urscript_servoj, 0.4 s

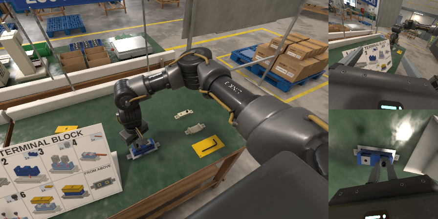R joints 85 14 -106 92 -73 -6 149, 508 -112 898, 0 0 -100, -32 95 0, 19. L joints -17 61 41 112 -59 46 -121, 408 409 1172, 43 -90 -10, -90 -44 4, 110. Torso joints 810. Head -29 46. Camera 121 -39 1507, 61 -33 -72, -48 -88 0
servoj([1.4834, 0.2514, -1.8478, 1.6041, -1.2722, -0.0971, 2.5999]) # right
rq_move(211) # right
servoj([-0.2926, 1.0583, 0.7098, 1.9556, -1.0320, 0.7964, -2.1110]) # left
rq_move(0) # left
set_torso([0.810])
set_head([-0.4996, 0.7995])

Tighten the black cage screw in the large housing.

servoj([1.5107, 0.2371, -1.9239, 1.6030, -1.2025, -0.0712, 2.1081]) # right
servoj([-0.3003, 1.0534, 0.6986, 1.9493, -1.0307, 0.7960, -2.1321]) # left
set_torso([0.817])
set_head([-0.4975, 0.7983])
